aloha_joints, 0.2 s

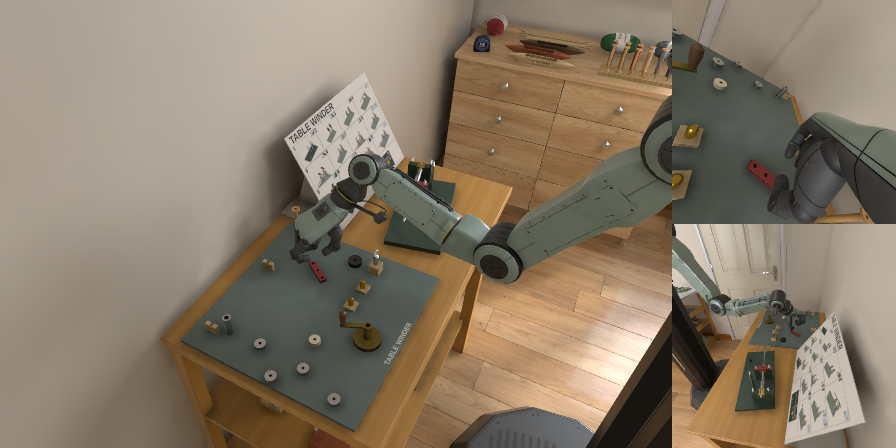R joints 17 26 82 31 -82 -63, 703 -75 60, 12 -7 -99, 70 72 4, 16, tips 22 32 129, 23 82 130, 8 52 90, -13 48 79. Torso joints 673. Base. Camera 332 761 976, 26 -70 -66, -94 -34 -2
[0.300, 0.449, 1.431, 0.548, -1.440, -1.094, 0.14, 0.022, 0.032, 0.129, 0.023, 0.082, 0.130, 0.008, 0.052, 0.090, -0.013, 0.048, 0.079, 0.673, 0.000, 0.000, 0.000]

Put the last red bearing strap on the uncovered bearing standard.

[0.297, 0.431, 1.388, 0.544, -1.376, -1.122, 0.14, 0.022, 0.031, 0.129, 0.023, 0.082, 0.130, 0.008, 0.052, 0.089, -0.013, 0.048, 0.079, 0.673, 0.000, 0.000, 0.000]
